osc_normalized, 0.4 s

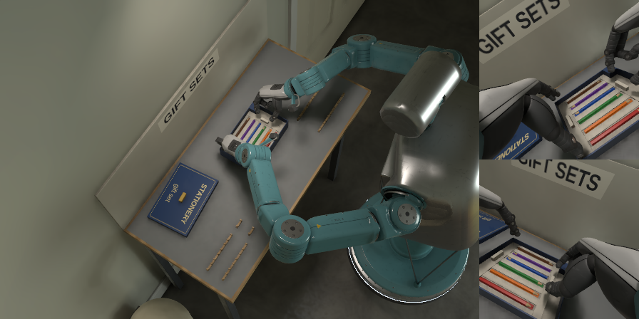R 594 -2 82, 9 37 -92, 98 -18 2, 21, tips 15 21 124, 16 72 126, 7 43 74. L 619 147 81, -2 -21 -98, -98 18 -2, 96, tips 15 12 123, 24 -104 125, 7 -105 125. Base. Camera 194 831 1799, 22 -35 -91, -91 -40 -7

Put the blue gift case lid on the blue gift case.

[0.000, 0.000, 0.000, 0.000, 0.000, 0.000, 0.55, 0.000, 0.000, 0.000, 0.000, 0.000, 0.000, 0.000, 0.000, 0.000, 0.022, 0.038, -0.005, 0.021, -0.004, 0.007, -0.76, 0.000, -0.083, 0.005, -0.002, 0.065, 0.002, 0.000, 0.057, 0.002, 0.000, 0.000, 0.000]
